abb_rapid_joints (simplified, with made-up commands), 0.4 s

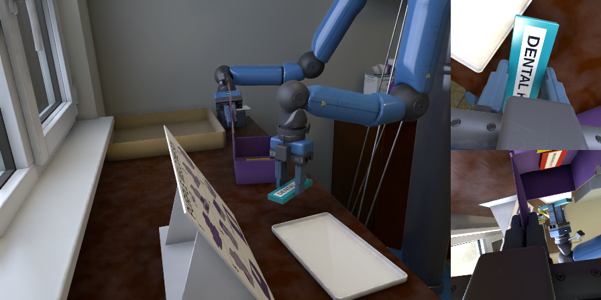R joints 6 23 70 55 -100 88, 554 -83 149, -7 82 -57, -100 -6 3, 8. L joints 13 0 106 -2 -103 32, 430 306 85, 3 5 -100, 72 -70 -1, 44. Torso joints 718. Base. Camera 596 1161 503, -1 -94 -34, -100 3 -5
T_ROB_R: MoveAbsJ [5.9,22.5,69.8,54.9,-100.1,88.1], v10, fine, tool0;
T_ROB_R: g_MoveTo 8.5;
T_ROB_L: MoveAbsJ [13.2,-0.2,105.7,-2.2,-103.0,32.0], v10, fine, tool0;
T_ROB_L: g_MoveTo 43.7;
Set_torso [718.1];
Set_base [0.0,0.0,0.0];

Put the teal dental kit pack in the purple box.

T_ROB_R: MoveAbsJ [5.9,22.5,69.7,55.0,-100.1,88.1], v10, fine, tool0;
T_ROB_R: g_MoveTo 0.0;
T_ROB_L: MoveAbsJ [-3.8,3.9,104.0,-2.8,-106.6,63.3], v300, fine, tool0;
T_ROB_L: g_MoveTo 40.8;
Set_base [-0.1,0.0,0.0];
